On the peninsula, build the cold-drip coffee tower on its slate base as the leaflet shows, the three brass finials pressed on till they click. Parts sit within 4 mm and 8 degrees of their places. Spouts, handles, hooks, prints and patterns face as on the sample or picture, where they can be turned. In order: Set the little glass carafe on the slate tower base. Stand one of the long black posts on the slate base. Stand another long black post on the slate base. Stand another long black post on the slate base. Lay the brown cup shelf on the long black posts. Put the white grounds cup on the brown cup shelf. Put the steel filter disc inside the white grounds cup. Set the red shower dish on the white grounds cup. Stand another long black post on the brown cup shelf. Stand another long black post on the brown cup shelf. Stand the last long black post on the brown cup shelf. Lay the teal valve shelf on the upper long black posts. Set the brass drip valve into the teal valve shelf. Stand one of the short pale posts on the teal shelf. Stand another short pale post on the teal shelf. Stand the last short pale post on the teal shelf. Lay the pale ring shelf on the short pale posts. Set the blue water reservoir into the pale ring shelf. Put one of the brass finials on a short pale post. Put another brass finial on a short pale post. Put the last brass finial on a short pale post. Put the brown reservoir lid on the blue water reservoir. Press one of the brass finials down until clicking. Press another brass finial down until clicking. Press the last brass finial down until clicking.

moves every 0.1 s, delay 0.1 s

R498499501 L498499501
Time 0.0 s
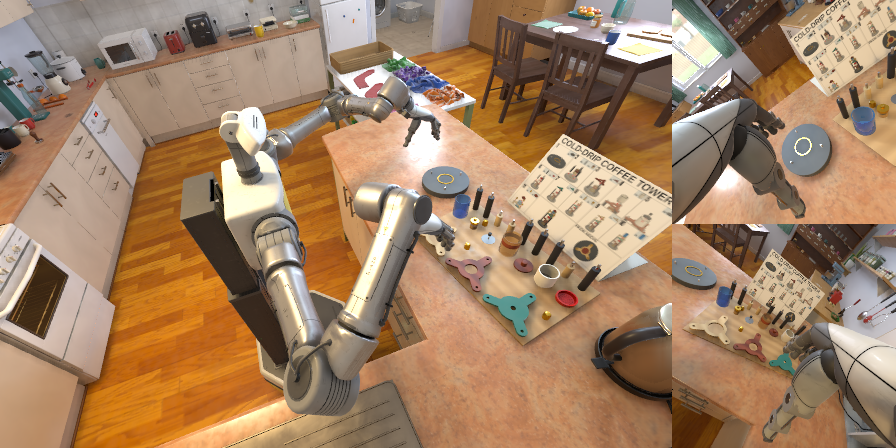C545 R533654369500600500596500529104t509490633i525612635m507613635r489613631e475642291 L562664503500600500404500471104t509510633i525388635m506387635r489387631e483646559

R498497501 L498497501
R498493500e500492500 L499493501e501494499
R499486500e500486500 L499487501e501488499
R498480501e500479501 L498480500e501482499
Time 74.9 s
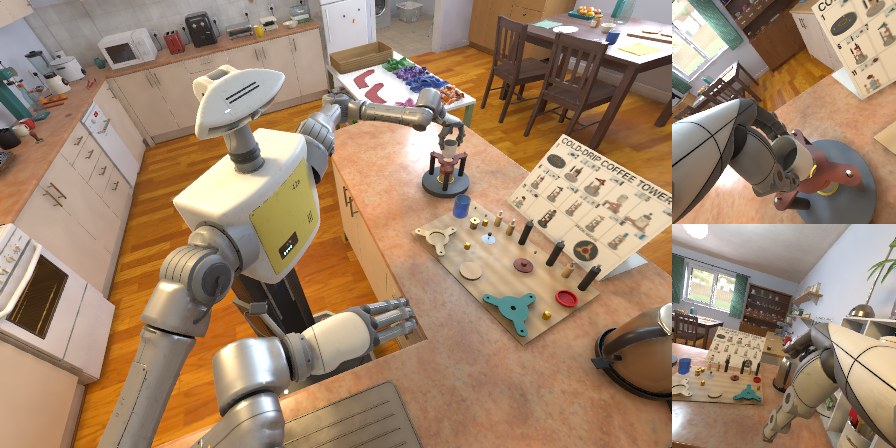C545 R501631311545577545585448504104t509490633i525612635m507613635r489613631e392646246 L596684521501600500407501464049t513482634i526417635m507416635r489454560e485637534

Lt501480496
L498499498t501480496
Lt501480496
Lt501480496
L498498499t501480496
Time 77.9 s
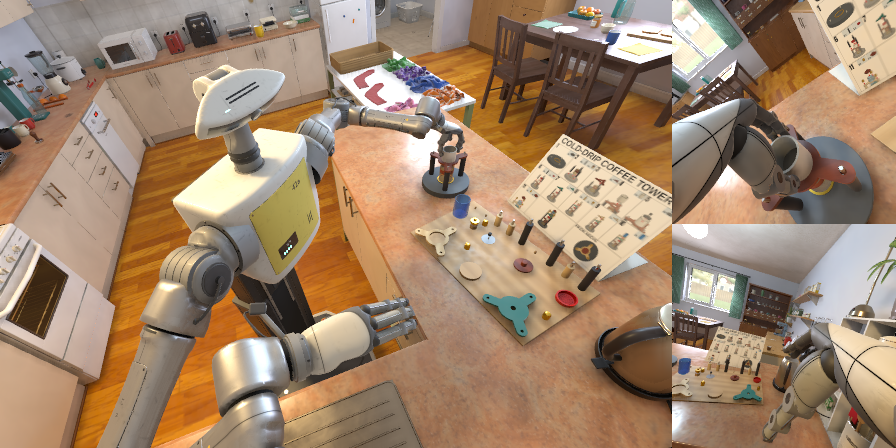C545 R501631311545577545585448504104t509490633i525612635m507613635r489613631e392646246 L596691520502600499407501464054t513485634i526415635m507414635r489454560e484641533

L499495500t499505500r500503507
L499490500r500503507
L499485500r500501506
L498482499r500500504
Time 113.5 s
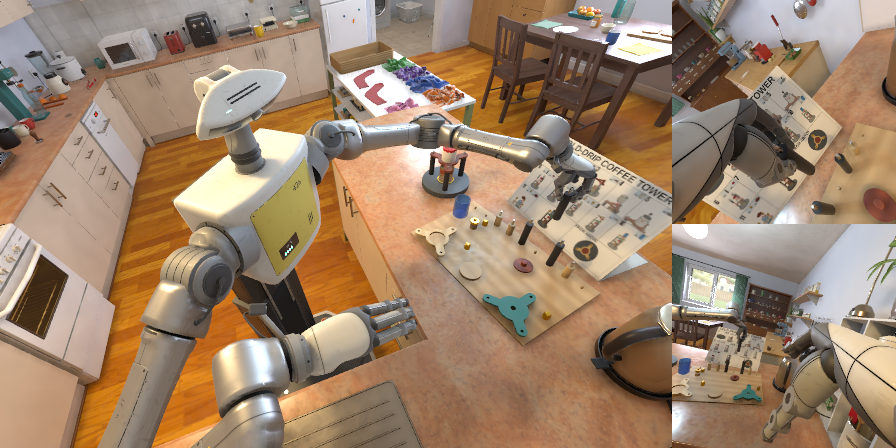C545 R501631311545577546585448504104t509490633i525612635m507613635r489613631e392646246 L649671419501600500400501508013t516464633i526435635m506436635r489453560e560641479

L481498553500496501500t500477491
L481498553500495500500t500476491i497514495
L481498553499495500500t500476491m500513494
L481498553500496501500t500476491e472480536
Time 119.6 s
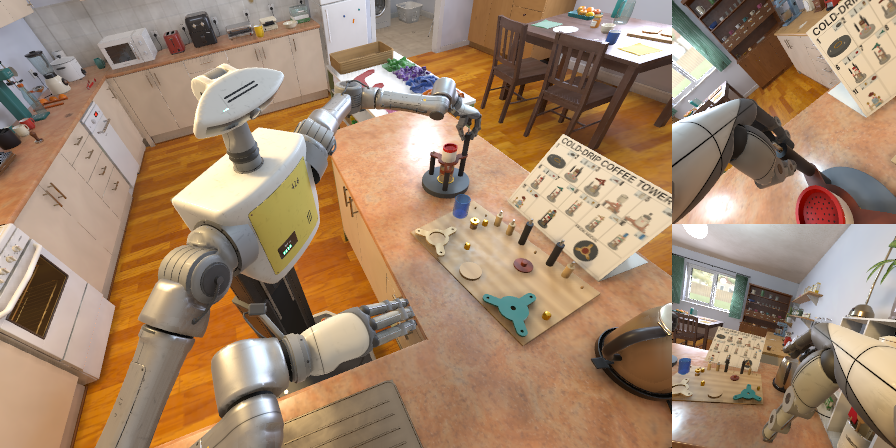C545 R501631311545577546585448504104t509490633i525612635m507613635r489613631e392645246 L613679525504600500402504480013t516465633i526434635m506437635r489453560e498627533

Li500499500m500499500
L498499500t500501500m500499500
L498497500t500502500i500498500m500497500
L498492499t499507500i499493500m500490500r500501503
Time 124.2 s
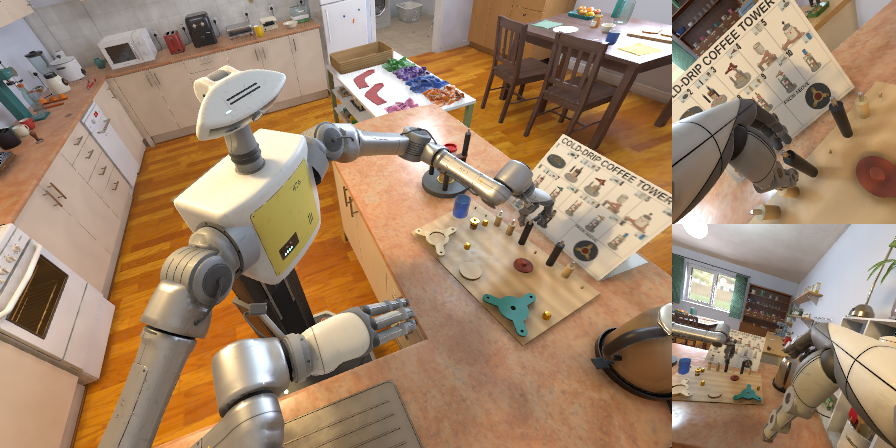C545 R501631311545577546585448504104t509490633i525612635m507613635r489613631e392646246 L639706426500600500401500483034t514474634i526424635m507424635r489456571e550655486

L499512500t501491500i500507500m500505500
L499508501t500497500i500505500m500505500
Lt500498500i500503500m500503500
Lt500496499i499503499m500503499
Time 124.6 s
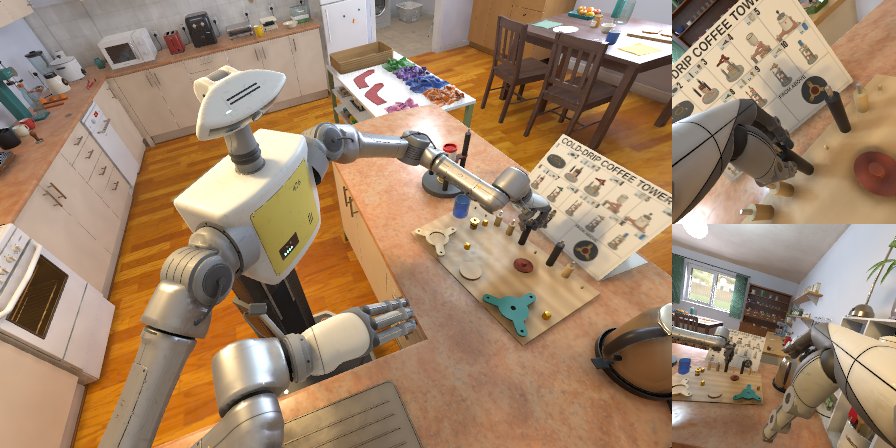C545 R501631311545577546585448504104t509490633i525612635m507613635r489613631e392646246 L639711426500600500401500483017t516467634i526434635m507433635r489456571e549658485

Lt502480493i498508497m499508496r500500498
Lt504467486i497514494m499514493r500500497
Lt504465484i497516494m499516492r500500497
Lt504466484i497517493r500500497
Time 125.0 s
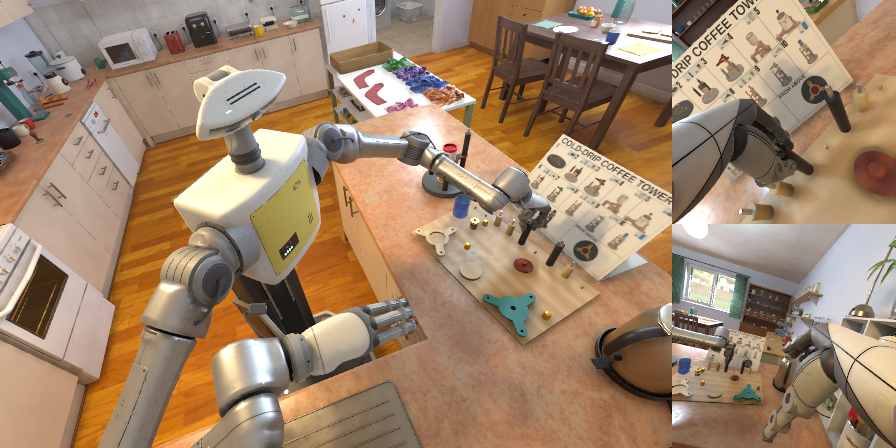C545 R501631311545577546585448504104t509490633i525612635m507613635r489613631e392646246 L639711426500600500401500483013t516463633i525435635m506434635r489456568e549658485

Lt503467485m499517492r500500497
Lt503467485i498518493r500500497
L498496500t503468485r500499497
L499490501t503467485r500499497
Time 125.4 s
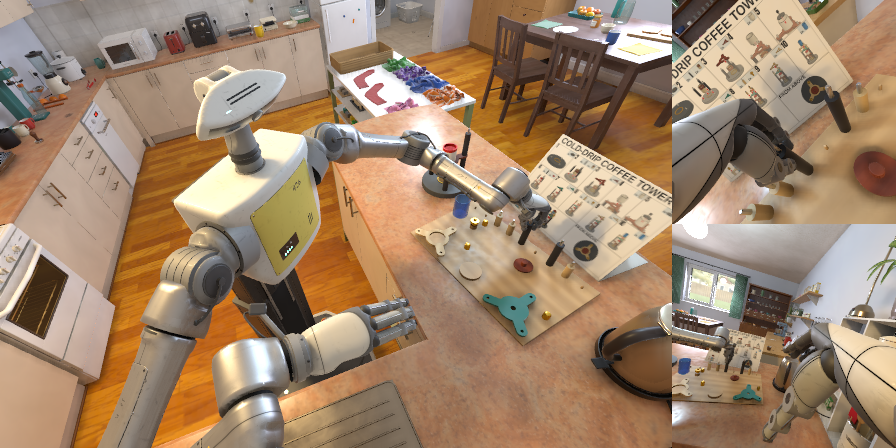C545 R501631311545577546585448504104t509490633i525612635m507613635r489613631e392646246 L639711426500600500401500483012t516463633i525435635m505435635r489456565e549658485

L498480502t503468486i497516494m501516493r500499497
L497471504t502469486i497515494m501515493r500499497
L495463508t502471487
L492456514t501474489i497513495m499514493r500499498e502475515
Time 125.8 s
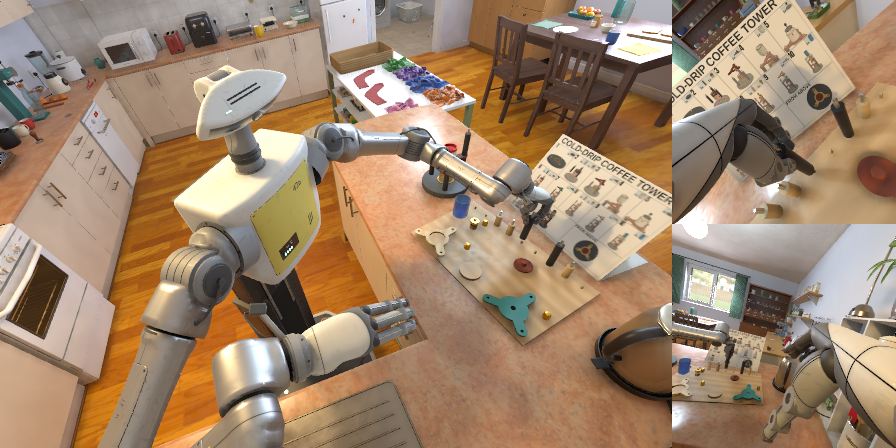C545 R501631311545577546585448504104t509490633i525612635m507613635r489613631e392646246 L638702427500600499402500483012t516463633i526435635m507434635r489455561e549655487

L489456519501499500500t501476491i497512496m499513494r500499499e499472519
L487462523t501477491i497511496
L484470529500498501500t501478491m499512494
L480475537500496501500t500478492m499511495
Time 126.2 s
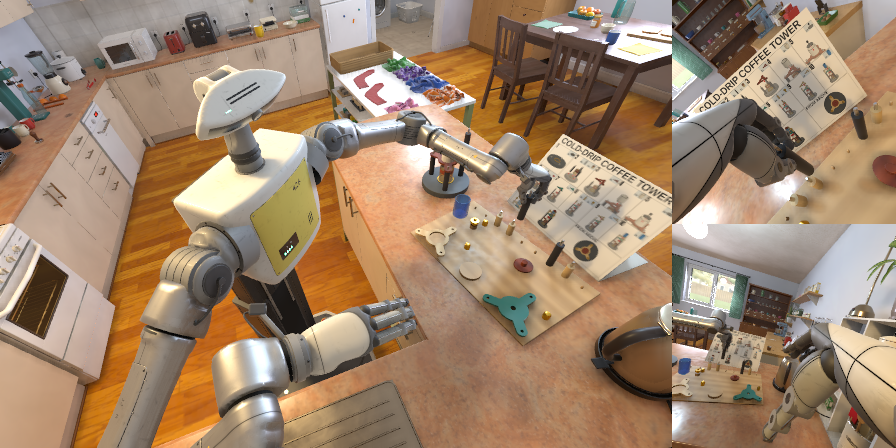C545 R501631311545577546585448504104t509490633i525612635m507613635r489613631e392646246 L634685435501600500402501482013t516463633i526435635m507434635r489454560e548645495

L477478543500496500500t501477491m500512494
L475481547500496500500t501472488i497515494m500515493
L475482548500495500500t501471487
L475482548500495500500t502470486m499516492
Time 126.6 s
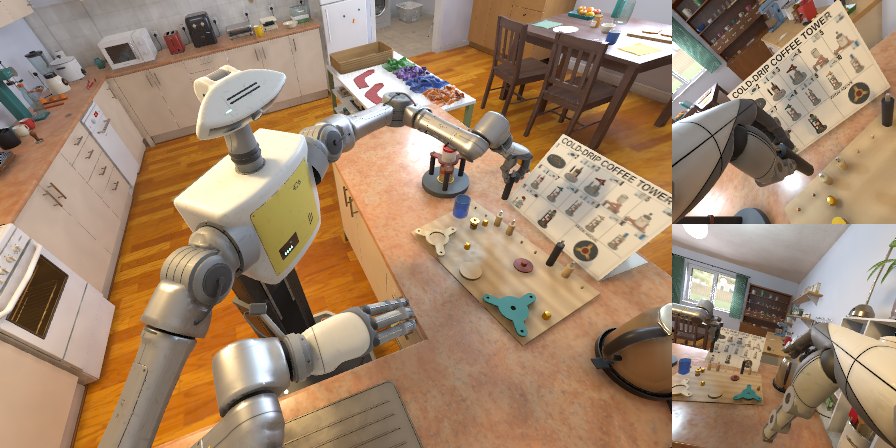C545 R501631311545577546585448504104t509490633i525612635m507613635r489613631e392646246 L624677453501600500403501476012t516463633i526435635m507434635r489454560e538633510

L475483547500496501500t502469486i497516494
L475484544500496501500t502469486e465460524
Re502500500 L475484543500496500500t502468486m500517492e465483520
L475483545501496500500t501470487m500516492e463507520
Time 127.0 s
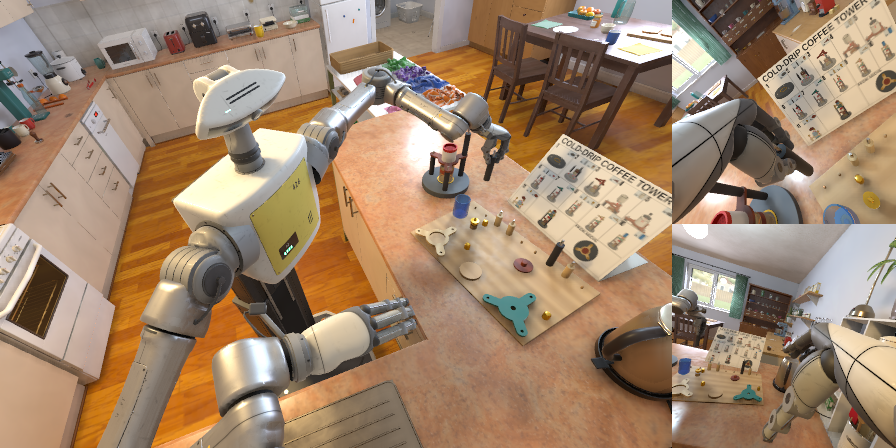C545 R501631311545577546585448504104t509490633i525612635m507613635r489613631e392646246 L615670472501600499405501470012t516463633i525435635m506434635r489454560e523616523

L474483548501495500500t501471488i498515494
L474483548501495500500t500473489i498514495m499514493
L474484548501495501500t500475490i498513495
L474484548501495501500t500476491i497512496m499513494
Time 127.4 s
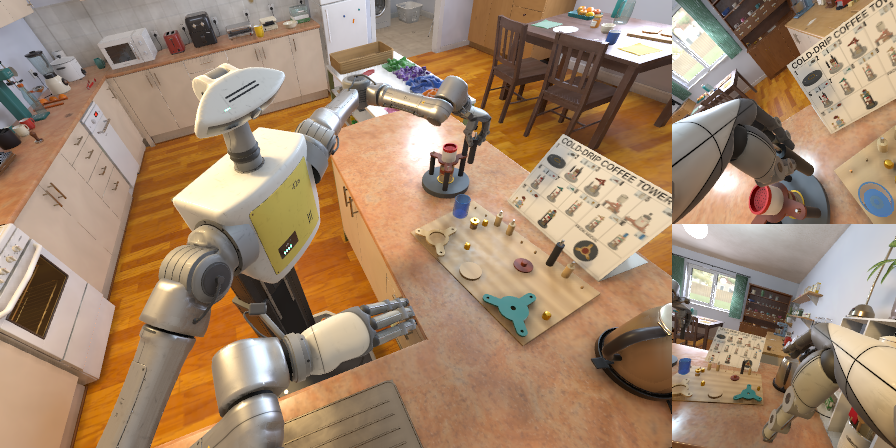C545 R501631311545577546585448504104t509490633i525612635m507613635r489613631e392646247 L604662492502600500407502464012t516463633i526436635m507434635r489454560e506622531

L474487548501495500500t499477491i497511496m500512494
L474491548501495500500t499478491
L473497548500496501500t499478492
L474502547500496501500t500474490i497513495m499514494e469513504
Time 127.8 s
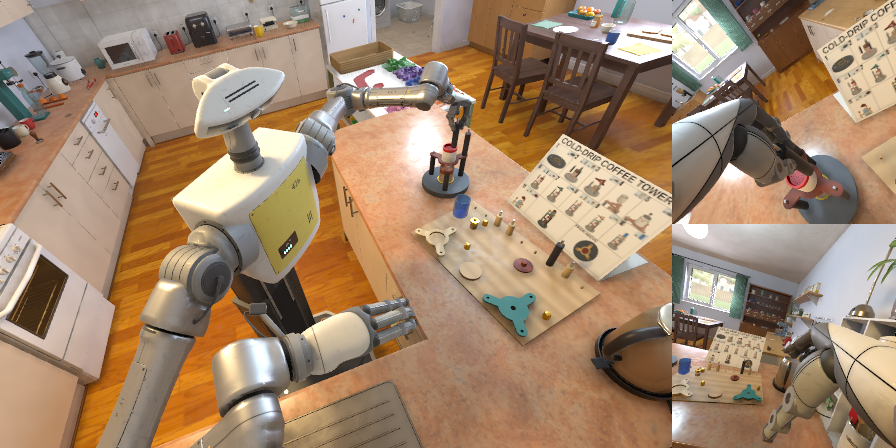C545 R501631311545577546585448504104t509490633i525612635m507613635r489613631e392646247 L594658512502600500409502458013t516463633i526435635m507434635r489454560e491630534

L477508542501496500500t500471487i497515494m499515492e471510503
L482513533501496500500t501470487m499515493e477511501
L486519524t500471487
L489526518t501469486m499516492
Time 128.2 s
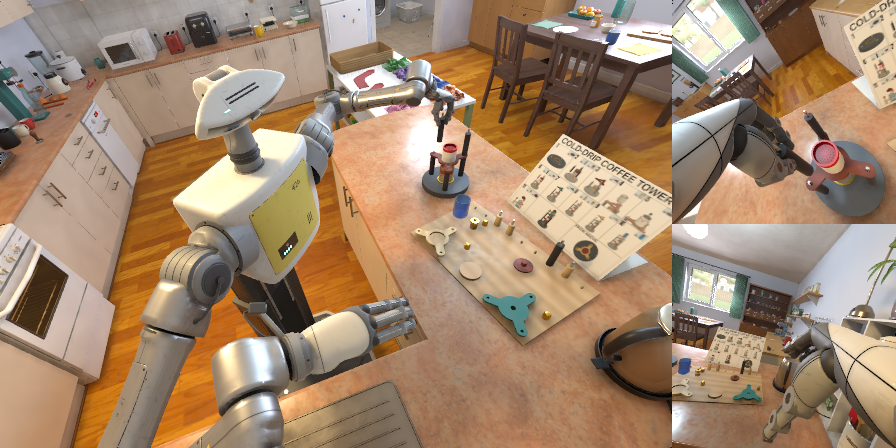C545 R501631311545577545585448504104t509490633i525612635m507613635r489613631e392646246 L586662529502600500412502453012t516463633i526436635m507434635r489454560e479636535

L492526512t500470487
L494520508t500471487
L496512504t500471488
L498505501t500472488i497514494m500515493
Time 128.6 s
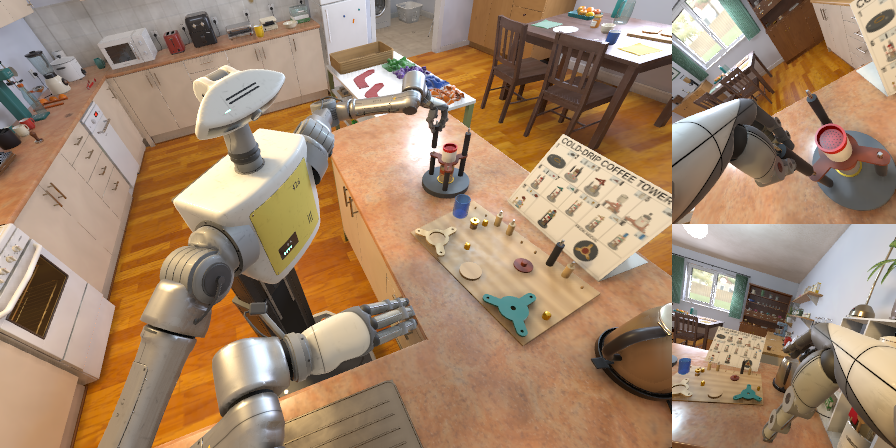C545 R501631311545577545585448504104t509490633i525612635m507613635r489613631e392646246 L583672534501600500412501453012t516463633i526436635m506434635r489454560e474641534

Lt499473489i497514495
Lt499474489i497513495m499514493
L498499500t499474489
Lt499475490m499514494
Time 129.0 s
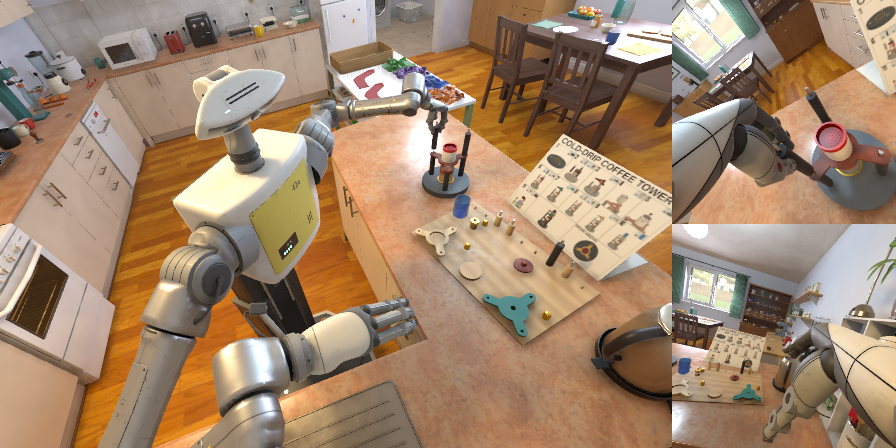C545 R501631311545577545585448504104t509490633i525612635m507613635r489613631e392646246 L583673534501600500412502453012t516463633i526435635m506434635r489454560e473642534

Lt499474489
L498498499t499472488i498515494m500515493
Lt499472488
Lt499473489
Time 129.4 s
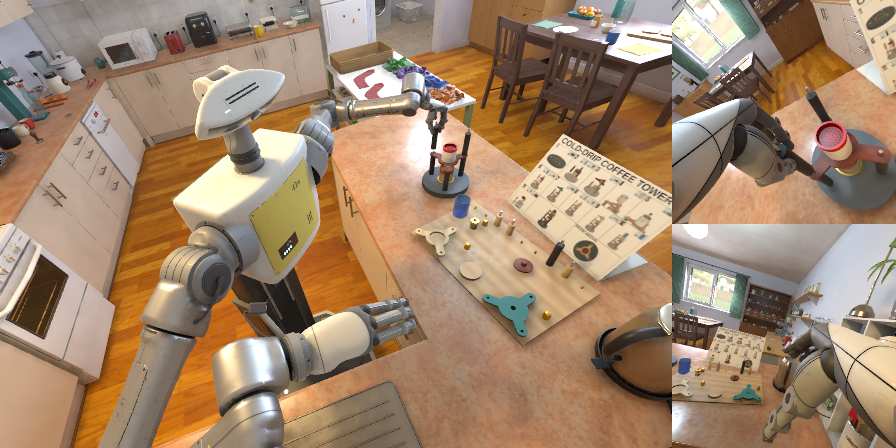C545 R501631311545577545585448504104t509490633i525612635m507613635r489613631e392646246 L583673534502600500412502453012t516463633i526436635m506434635r489454560e473642534

L498499500t499474489i497513495
Lt499474489m500514493
Lt498475490
L499500499500499499500t498475490
L500503499501499499500t498475490
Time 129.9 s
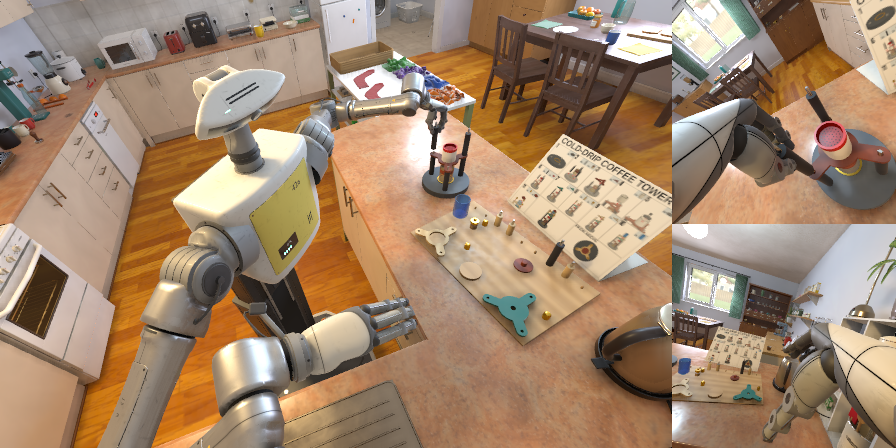C545 R501631311545577545585448504104t509490633i525612635m507613635r489613631e392646246 L583673534502600500412502453012t516463633i526436635m507434635r489454560e473642534

L499505499501500499500t498475490m499514494
L499505500t498475490
L498505500t498475490
L498505500t498475490
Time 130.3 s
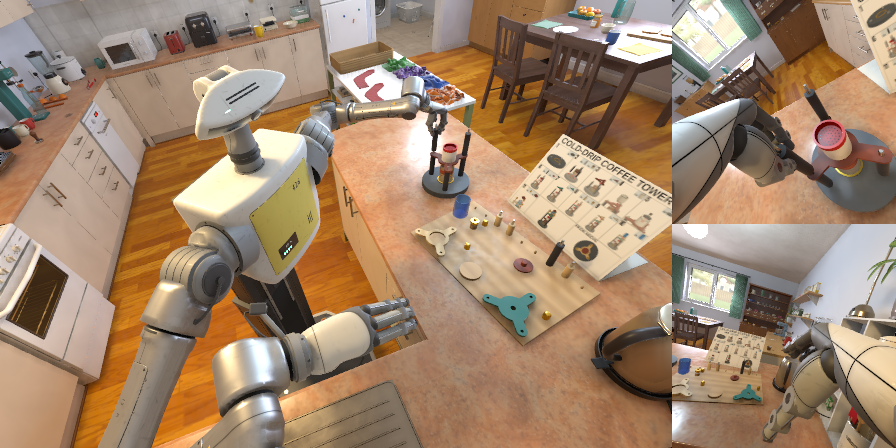C545 R501631311545577545585448504104t509490633i525612635m507613635r489613631e392646246 L583675533503600501412503453012t516463633i526436635m506434635r489454560e473644534

L499508500t498475490
L499511500t498476490i497512495
L498512500t498475490i497513495
L498511500t498474489i497514495m500514493
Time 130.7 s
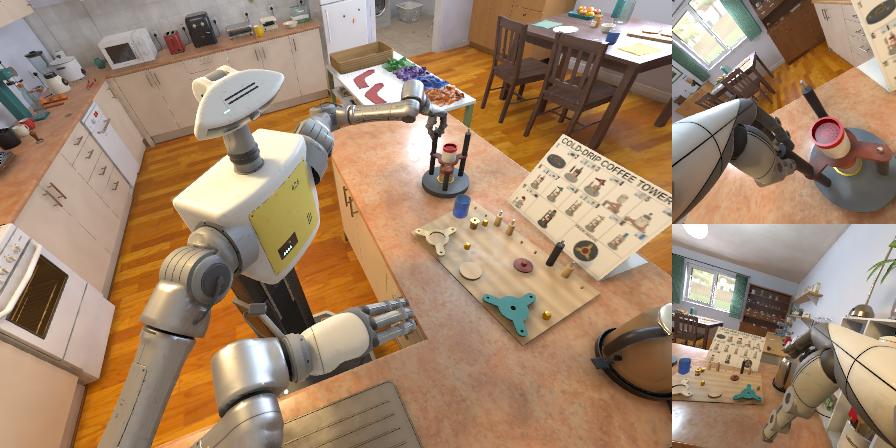C545 R501631311545577546585448504104t509490633i525612635m507613635r489613631e392646246 L583678533503600502412503453012t516463633i526436635m506434635r489454560e473645533

L499509501t499469487i497516494m500516492
L499507501t499468486
L498507501t499468486
Lt499468486m499517492
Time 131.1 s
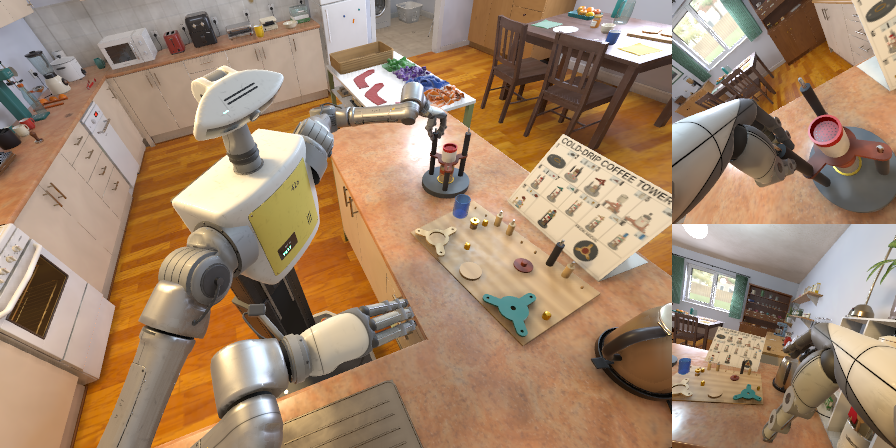C545 R501631311545577546585448504104t509490633i525612635m507613635r489613631e392646246 L583679533503600502412504453012t516463633i526436635m507434635r489454560e472646533

L499507501t499468486
Lt499468486
Lt499474490i497513495m500514494
L499504501t499490497i499505498m500505498
L499500501t500501500i500499500m500499500
L499500501
hold
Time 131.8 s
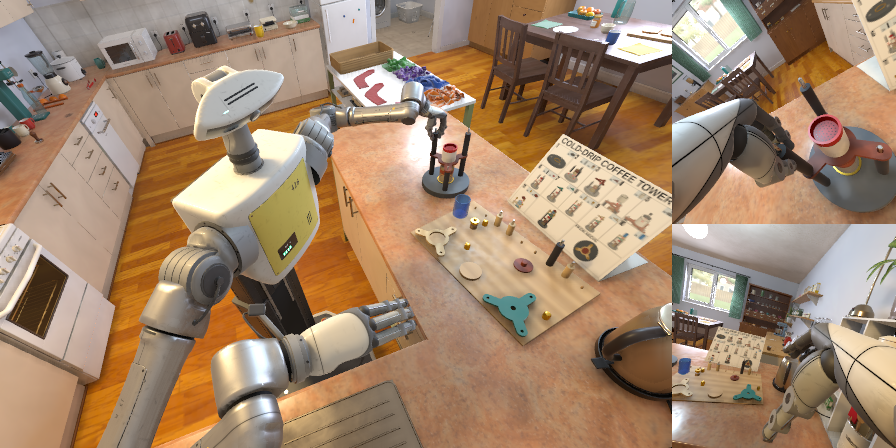C545 R501631311545577546585448504104t509490633i525612635m507613635r489613631e392646246 L583679533503600501412503453015t516465633i526434635m506433635r489454560e472646533

L498499500t500500499i500499500m500499500
L498497500t500502500i500497500m500498500e499495501
L498492500t499506500i500493500m500493500r500501503
L498486500t498511501i499489500m500490500r500502506
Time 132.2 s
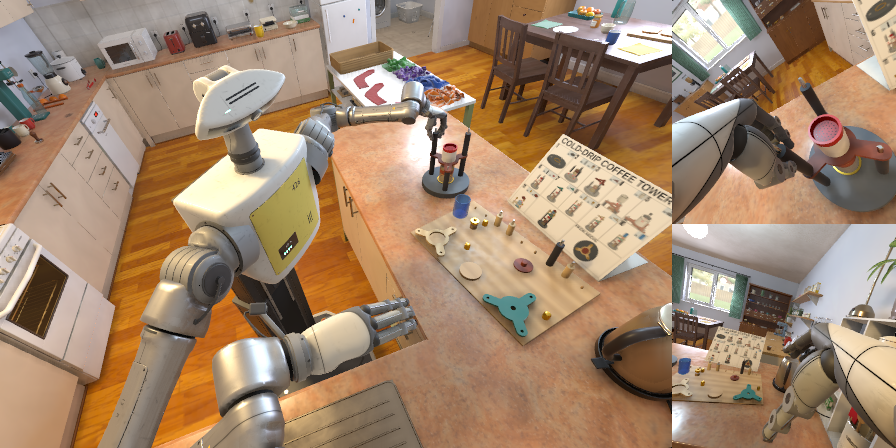C545 R501631311545577545585448504104t509490633i525612635m507613635r489613631e392646246 L583679533503600501412503453018t516466633i526433635m506431635r489454560e472645533

L499477500t498512500i499488500m500488500r500503507
L499468499t498512500i500488500m500489500r500502507
L501468495t498509500i500491500m500492500r500501505
L504473489
